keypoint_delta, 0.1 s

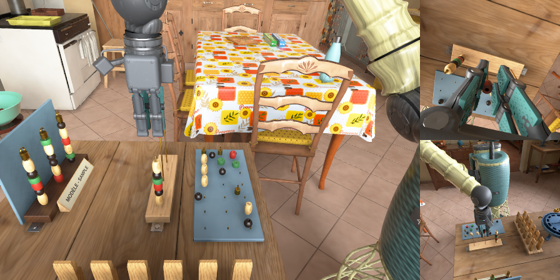R -109 266 465, 0 100 0, -2 0 100, 17. Camera 427, 2 54 84, 100 -4 0

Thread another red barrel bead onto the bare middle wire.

R501518500499501507499501494
